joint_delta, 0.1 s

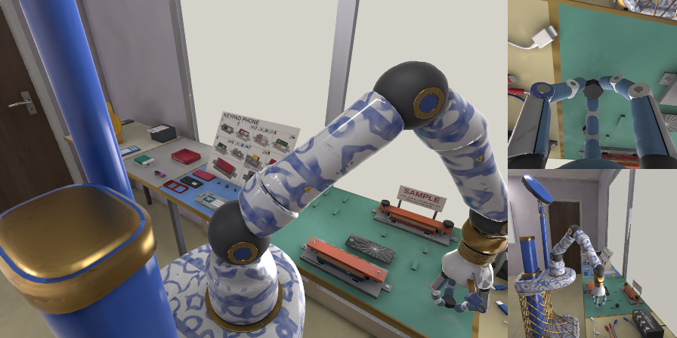R joints 47 43 -4 99 4 38 -118, 369 -370 41, 0 0 -100, 42 91 0, 22, tips 0 -18 145, 17 10 146, -17 10 146. Torso joints 544. Base. Camera -211 -231 623, 71 51 -48, 57 -82 -3

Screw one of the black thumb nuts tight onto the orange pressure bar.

R495449509527486524481497t500527483i464479470m536479470
